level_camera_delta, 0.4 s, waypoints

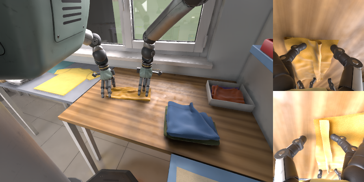R 31 457 692, -10 100 2, -16 1 -99, 58, tips 0 -38 145, 23 103 129, 0 37 147, -23 102 129. L -187 462 695, 16 99 -2, 17 -1 99, 57, tips 0 38 145, 23 -103 129, 0 -36 147, -23 -103 129. Base. Camera 482, -3 58 82, 100 5 0

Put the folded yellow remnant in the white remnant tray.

R501497549500500500501t500500500i500500500m500500500r500500500 L500501500500500500501t500500500i500501500m500499500r500501500 B500500500
